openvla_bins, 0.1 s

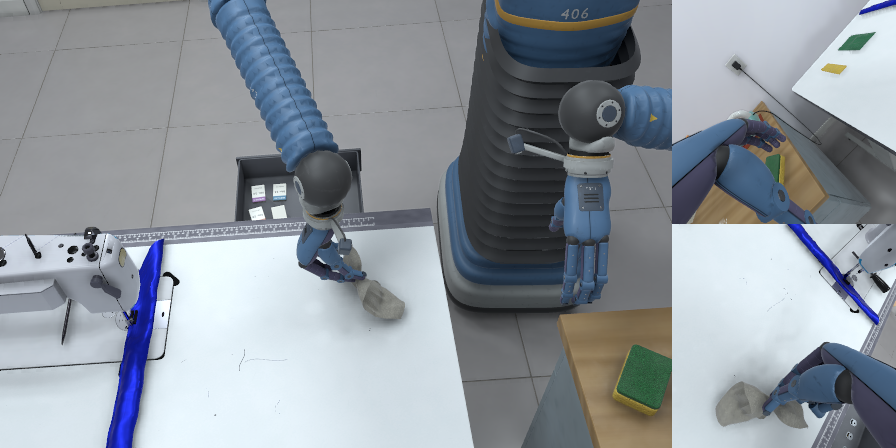R 27 92 1167, 60 51 62, -80 40 44, 0, tips 16 27 144, 15 43 142, 6 36 77, -9 36 58. L 349 56 1022, 6 64 77, 3 -77 64, 116, tips 15 27 139, 23 -111 142, 6 -111 142, -11 -111 137. Camera 1148, -5 -64 -77

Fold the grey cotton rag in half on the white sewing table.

121 132 132 128 130 126 0 128 128 128 128 128 128 128 128 128 128 128 128 128 128 128 128 128 128 255 128 128 128 128 128 128 128 128 128 128 128 128
